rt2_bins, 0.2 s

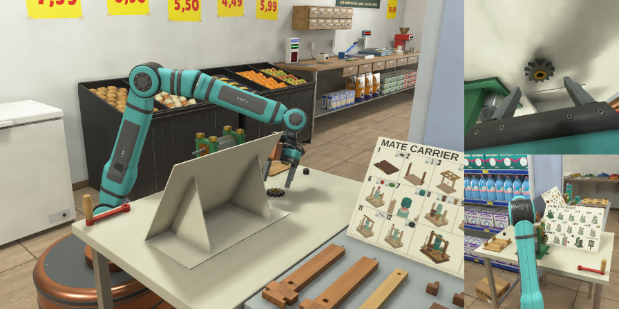R 733 133 870, -9 -46 -88, 98 -18 0, 86. Base. Camera 1225 -1089 1401, -45 83 -31, 88 48 0

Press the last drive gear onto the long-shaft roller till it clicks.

0 128 128 115 128 128 128 56 128 128 128
